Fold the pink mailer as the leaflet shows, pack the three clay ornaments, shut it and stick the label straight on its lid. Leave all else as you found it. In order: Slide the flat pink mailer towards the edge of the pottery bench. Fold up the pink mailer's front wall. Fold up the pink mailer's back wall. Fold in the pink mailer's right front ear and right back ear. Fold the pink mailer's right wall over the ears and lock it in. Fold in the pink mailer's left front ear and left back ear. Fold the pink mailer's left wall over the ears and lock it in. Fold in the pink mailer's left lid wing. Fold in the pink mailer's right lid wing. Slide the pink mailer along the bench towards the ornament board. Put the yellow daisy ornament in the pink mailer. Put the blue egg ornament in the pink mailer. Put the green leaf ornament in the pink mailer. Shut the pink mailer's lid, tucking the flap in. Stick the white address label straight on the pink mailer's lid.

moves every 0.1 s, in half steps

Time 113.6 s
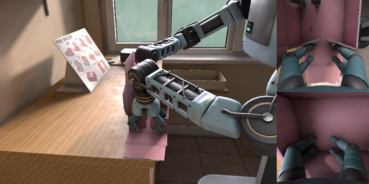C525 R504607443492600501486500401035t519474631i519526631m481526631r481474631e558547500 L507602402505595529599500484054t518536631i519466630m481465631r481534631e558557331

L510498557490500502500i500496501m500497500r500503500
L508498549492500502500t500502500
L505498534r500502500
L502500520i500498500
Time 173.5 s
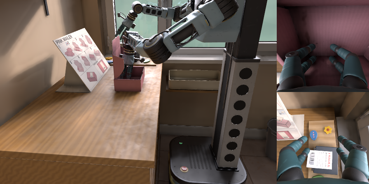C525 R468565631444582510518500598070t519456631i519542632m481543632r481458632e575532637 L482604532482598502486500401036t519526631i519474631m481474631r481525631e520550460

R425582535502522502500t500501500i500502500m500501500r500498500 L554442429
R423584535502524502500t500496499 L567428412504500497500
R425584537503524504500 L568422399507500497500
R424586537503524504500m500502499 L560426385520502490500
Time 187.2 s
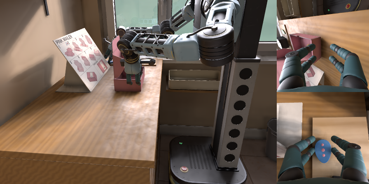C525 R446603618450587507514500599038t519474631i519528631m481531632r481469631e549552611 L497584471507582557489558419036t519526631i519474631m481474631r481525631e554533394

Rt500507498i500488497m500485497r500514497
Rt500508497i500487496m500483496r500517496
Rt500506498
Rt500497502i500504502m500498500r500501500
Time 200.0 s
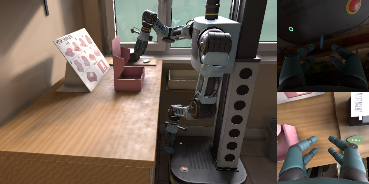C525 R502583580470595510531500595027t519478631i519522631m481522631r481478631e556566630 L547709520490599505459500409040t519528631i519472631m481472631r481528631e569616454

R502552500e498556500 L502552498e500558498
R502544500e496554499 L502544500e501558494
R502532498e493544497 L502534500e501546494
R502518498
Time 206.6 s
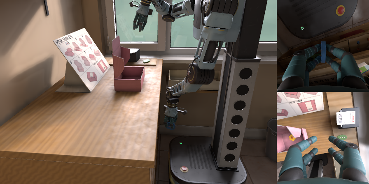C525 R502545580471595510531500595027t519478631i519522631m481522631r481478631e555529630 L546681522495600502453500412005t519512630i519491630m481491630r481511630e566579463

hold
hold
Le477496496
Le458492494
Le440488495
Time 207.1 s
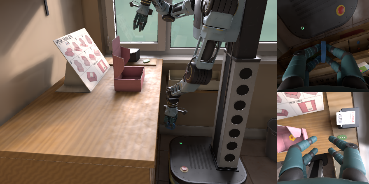C525 R502544580471595510531500595027t519478631i519522631m481522631r481478631e555529630 L546681522495600502453500412005t519512630i519491630m481491630r481511630e564578463

Le437484500
Le436480504
L501488484504498497500e437480477
L504462455511492494500e440482420
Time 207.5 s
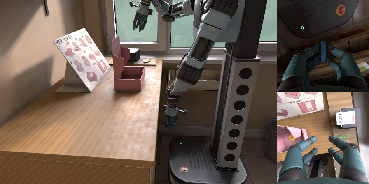C525 R502544580470595510531500595027t519478631i519522631m481522631r481478631e555529630 L546680521495600503453500412005t519512630i519491630m481491630r481511630e554576463

L507434428517488493500
L507416407522484490500
L506408401524484489500
L503408398525484491500
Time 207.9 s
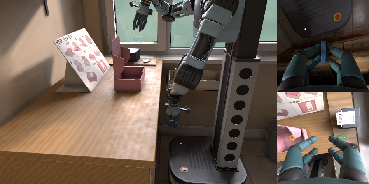C525 R502544580470595510531500595027t519478631i519522631m481522631r481478631e555529630 L547668508499599514460513409005t519512630i519491630m481491630r481511630e548572441

L499410396527484491500
L496412395528484489500
L492414394528484489500
L488414392530484488500
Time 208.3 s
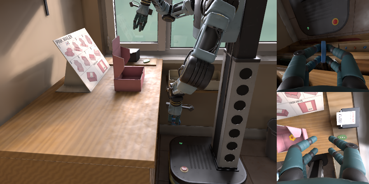C525 R502544580471595510531500595027t519478631i519522631m481522631r481478631e555529630 L546655493503596528469528409005t519512630i519491630m481491630r481511630e549561417

L486414393530484488500
L486412395532484488500
L487410397530484488500
L487408401529486490500
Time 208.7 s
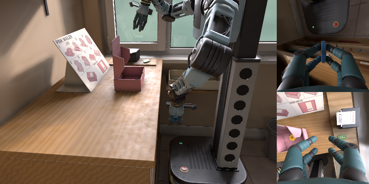C525 R502544580471595510531500595027t519478631i519522631m481522631r481478631e555529630 L545642477507590543479544412005t519512630i519491630m481491630r481511630e553543399

L486404405525486491500
L487400411525486493500
L486396417523486494500
L485392421524488496500
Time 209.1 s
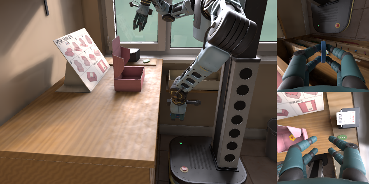C525 R502544580471595510531500595027t519478631i519522631m481522631r481478631e555529630 L543627463508584554488555417005t519512630i519491630m481491630r481511630e561524390

L481386430522490496500
L474382440
L464382450508498500500
L448386461500500502500
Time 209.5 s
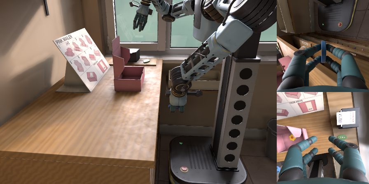C525 R502544580471595510531500595027t519478631i519522631m481522631r481478631e555529630 L539609453507580560492561421005t519512630i519491630m481491630r481511630e572509387

L430392477494500503500
L416402496488500502500
L405414516480500504500
L399424535469502506500
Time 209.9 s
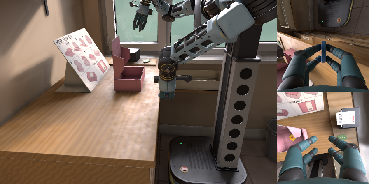C525 R502544580471595510531500595027t519478631i519522631m481522631r481478631e555529630 L527594453506583555491555417005t519512630i519491630m481491630r481511630e576504387

L401432555459500510500
L406438575453500511500
L413446590449498512500
L422452602445496512500e334592558
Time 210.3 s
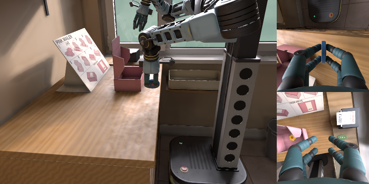C525 R502544580471595510531499595027t519478631i519522631m481522631r481478631e555529630 L513586463503594533488533406005t519512630i519491630m481491630r481511630e562514388

L428460613444496515500
R502500502 L436468622440496515500
L443476627437496514500e304550667
L450484632435496512500e321532697
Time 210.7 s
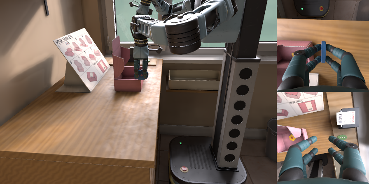C525 R502544580471595510531499595027t519478631i519522631m481522631r481478631e555529630 L502582481497600502489502401005t519512630i519491630m481491630r481511630e533527404

L456494634437498512500e349504714
L460506634441498511500e381476720
L465524627447500510500e413454718
L466548612453500509500e447460703
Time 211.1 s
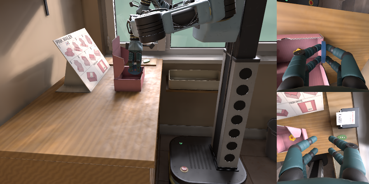C525 R502544580471595510531499595027t519478631i519522631m481522631r481478631e555529630 L495583501493595471490470405005t519512630i519491630m481491630r481511630e512526437

L470574587457500508500e477486681
L479600549459498508500e501520646
L487604517464500505500
L495584495474500503500t500488494i500519490m500520490r500478489
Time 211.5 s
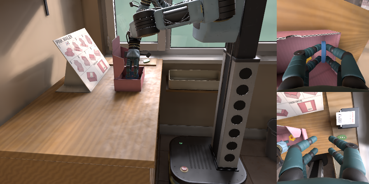C525 R502545580471595510531500595027t519478631i519522631m481522631r481478631e555529630 L491596509490586450492449414005t519512630i519491630m481491630r481511630e510526462

L500558488482500503500
L501540486488500502500
L502528487492500501500
hold
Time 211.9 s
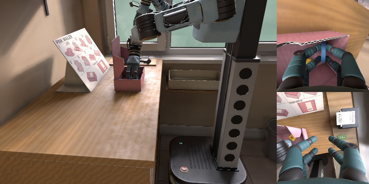C525 R502544580471595510531500595027t519478631i519522631m481522631r481478631e555529630 L491603507489582444493443418005t519511629i519491630m481491631r481511630e511530468

hold
L501504496
hold
hold
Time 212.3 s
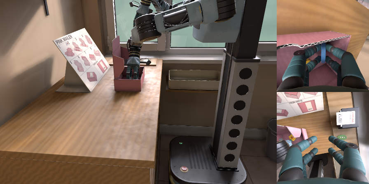C525 R502544580471595510531500595027t519478631i519522631m481522631r481478631e555529630 L491604507489582444493443418005t519511629i519491630m481491631r481511630e512530468

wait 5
Lt500493497i500511495m500512495r500488495
Lt500499500i500501500m500501500r500499500
L502496502t500502500i500498500m500498500r500502500
L503494506t500504500i500496500m500496500r500504500
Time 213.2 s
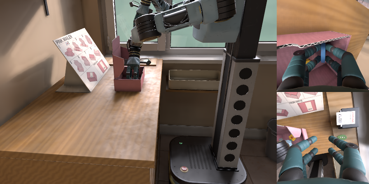C525 R502544580471595510531500595027t519478631i519522631m481522631r481478631e555529630 L491604507489582444493443418008t519513630i519489631m481489631r481512631e512530468

L503488514502502500500t500504499i500496499m500496499r500504499
L504486520504502499500t500503500
L505486526508502500500t500501501i500495500m500495500r500503500
L505486528514500499500t500500501
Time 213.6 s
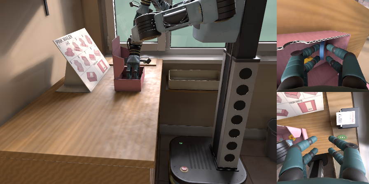C525 R502544580471595510531500595027t519478631i519522631m481522631r481478631e555529630 L491602510489583445492444417016t519517630i519485630m481485631r481516630e512530469

L505486528524500497500
L504480524532500496500i500499500
L509452506548500493500
L517420484561502490500t500501500i500499500m500499500r500501500
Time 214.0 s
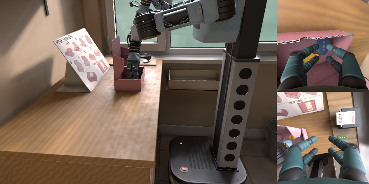C525 R502545580471595510531500595027t519478631i519522631m481522631r481478631e555529630 L492599514490590458491457410018t519516630i519483630m481482631r481517631e511528464

L524406447571502489500t500502501e502462306
L532412412575502488500i500499501r500502501
L535436383577500487500t500502501
L536458369577500487500
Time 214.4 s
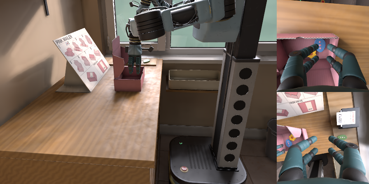C525 R502544580470595510531500595027t519478631i519522631m481522631r481478631e555529630 L496587505496600496489495401021t519518631i519481631m481481631r481519631e513524432

L532476360577500485500
L527488354577502485500
L521498354577502487500
L514504359573500490500
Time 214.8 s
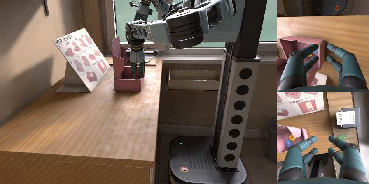C525 R502544580470595510531500595027t519478631i519522631m481522631r481478631e556529630 L501584484504593536489536408021t519519631i519481631m481481631r481519631e538522400

L507504395554498494500
L502500436
hold
hold
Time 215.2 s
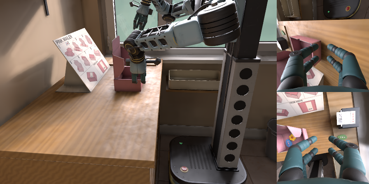C525 R502544580471595510531500595027t519478631i519522631m481522631r481478631e555529630 L502584472506582557491557419021t519519631i519481631m481481631r481519632e553518391

hold
L502500500500500500500
hold
R505504503500496500500t500494500i500506500m500506500r500493500
R510526522503474495500t500485500i500515500m500515500r500485500e544484530
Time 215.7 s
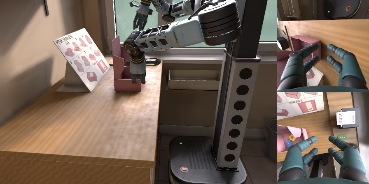C525 R502544580471595510531500595029t519477631i519523631m481523631r481478631e556529630 L502584471506582557491557419021t519519631i519481631m481481631r481519632e553518391

R518554543506448491500m500514500e580474546
R524578561510426486500e606468553
R527588568509416484500r500495500
R528592570511412482500
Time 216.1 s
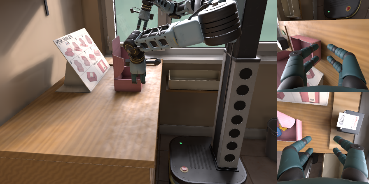C525 R505554587474596505499495600056t519464631i519536631m481536631r481464631e569525637 L502584471506582557491557419021t519519631i519481631m481481631r481519632e553519391

R528592570511410484500
R527592568511410484500
R527592568511410484500
R528592570511410484500
